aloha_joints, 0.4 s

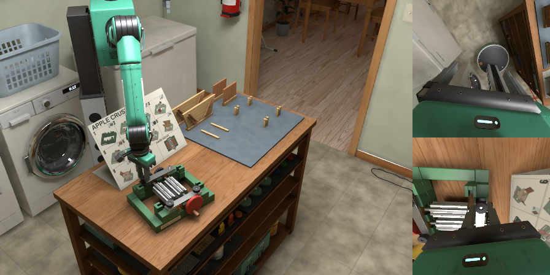R joints -7 116 -85 90 7 27 47, 89 -800 108, 1 1 -100, -63 78 0, 28. L joints 108 68 -77 137 -63 105 -107, 352 279 429, -1 0 -100, 0 -100 0, 110. Torso joints 790. Base. Camera 69 -2018 1138, 18 80 -58, 98 -22 0
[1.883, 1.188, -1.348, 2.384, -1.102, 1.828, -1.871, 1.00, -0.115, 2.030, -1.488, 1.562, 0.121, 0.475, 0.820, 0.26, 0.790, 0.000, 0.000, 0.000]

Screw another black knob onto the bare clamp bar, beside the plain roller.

[1.884, 1.189, -1.348, 2.386, -1.102, 1.827, -1.870, 1.00, -0.340, 2.041, -1.398, 1.560, 0.402, 0.499, 1.554, 0.16, 0.791, 0.000, 0.000, 0.000]
